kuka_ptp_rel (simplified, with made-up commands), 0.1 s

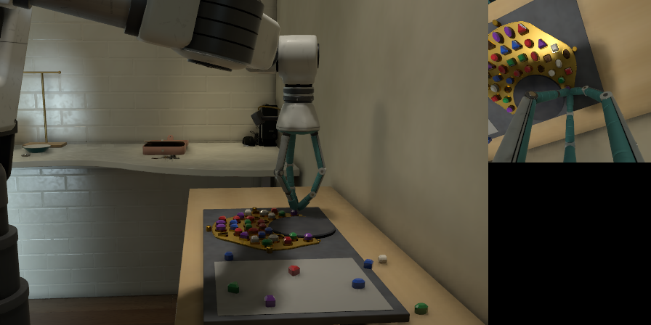R joints 79 -13 -93 74 77 -87 41, 512 261 40, 0 0 -100, 69 73 0, 0, tips 0 -5 200, 6 4 200, -5 4 200. Torso joints 337. Base. Camera 468 -741 301, -6 98 -17, 100 6 0

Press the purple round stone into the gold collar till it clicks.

PTP_REL {A1 -0.34, A2 0.01, A3 -0.21, A4 -0.23, A5 -0.23, A6 0.27, A7 -0.15}
SET_index({index_x -1.1, index_y -0.8, index_z -0.9})
SET_middle({middle_x 1.6, middle_y -0.7, middle_z -1.1})
